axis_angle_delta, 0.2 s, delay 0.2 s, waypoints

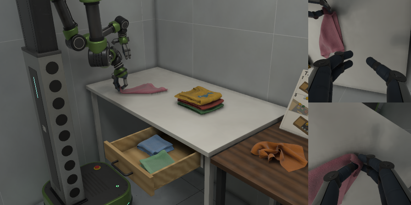R 351 53 812, 2 22 -98, -45 87 19, 0, tips 0 -5 145, 12 5 146, -12 4 147. L 522 214 959, -2 -31 -95, 31 90 -30, 27, tips 0 23 146, 12 -22 147, -12 -21 147. Base. Camera -599 -1566 1479, 55 74 -38, 79 -61 -5

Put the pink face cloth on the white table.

right position: 0.2 2.0 -0.1; rotation: 0.32 0.23 -0.92 8.9; thumb: 0.0 2.4 -1.4; index: 0.0 -1.8 -0.9; middle: 0.0 -2.0 -1.1
left position: 0.0 -0.1 0.0; gripper: 2.7; thumb: 0.0 0.0 0.0; index: 0.0 0.0 0.0; middle: 0.0 0.0 0.0
base: 0.0 0.0 0.0
